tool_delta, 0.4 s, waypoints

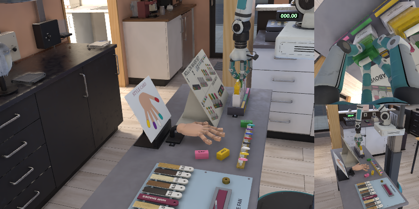R 385 567 1604, 1 100 0, -94 1 35, 20, tips 0 -19 147, 29 -9 146, 10 15 145, -10 15 145, -32 -10 146. Base. Camera 725, -3 40 92, 100 6 0

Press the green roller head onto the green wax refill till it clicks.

R501499521500500500485t500524484i466507481m492475484r507477485l534507481 B500500500
